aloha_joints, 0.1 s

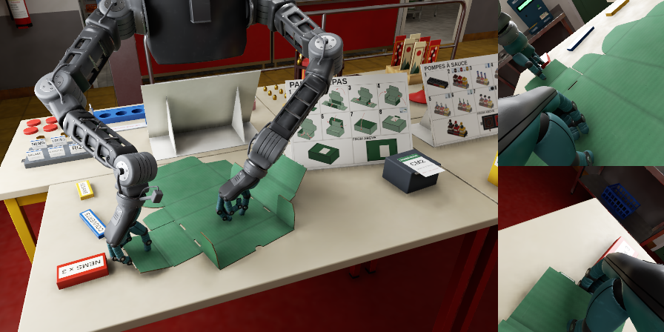R joints 56 38 -73 72 48 -82 107, 605 -303 821, -9 29 -95, 30 -90 -30, 29, tips 15 25 124, 23 68 126, 6 69 125, -10 41 66. L joints 73 17 -107 70 -70 36 131, 531 -36 816, 1 2 -100, -5 100 2, 23, tips 15 -28 123, 24 -66 124, 6 -67 124, -10 -41 60. Torso joints 398. Base. Camera 1353 -245 1474, -82 25 -51, 31 95 -3
[1.273, 0.296, -1.864, 1.222, -1.223, 0.621, 2.281, 0.24, 0.015, -0.028, 0.123, 0.024, -0.066, 0.124, 0.006, -0.067, 0.124, -0.010, -0.041, 0.060, 0.978, 0.668, -1.271, 1.252, 0.829, -1.434, 1.871, 0.30, 0.015, 0.025, 0.124, 0.023, 0.068, 0.126, 0.006, 0.069, 0.125, -0.010, 0.041, 0.066, 0.398, 0.000, 0.000, 0.000]

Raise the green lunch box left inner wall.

[1.253, 0.293, -1.883, 1.207, -1.236, 0.611, 2.278, 0.24, 0.015, -0.030, 0.123, 0.024, -0.067, 0.125, 0.006, -0.068, 0.125, -0.010, -0.041, 0.060, 1.003, 0.702, -1.251, 1.281, 0.923, -1.454, 1.835, 0.30, 0.015, 0.025, 0.124, 0.023, 0.069, 0.126, 0.006, 0.069, 0.125, -0.010, 0.041, 0.065, 0.397, 0.000, 0.000, 0.000]
